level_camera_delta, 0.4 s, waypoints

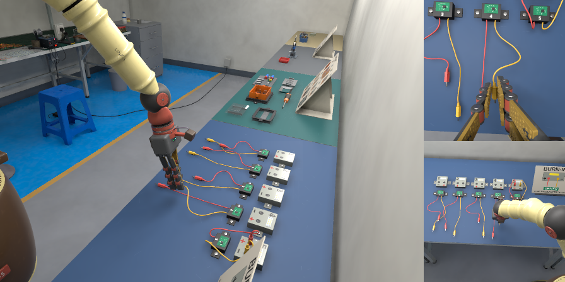R -81 564 710, 21 98 -7, -30 0 -96, 11. Base. Camera 639, 2 50 87, 100 -5 0

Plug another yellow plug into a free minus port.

R581472480483503451489 B500500500
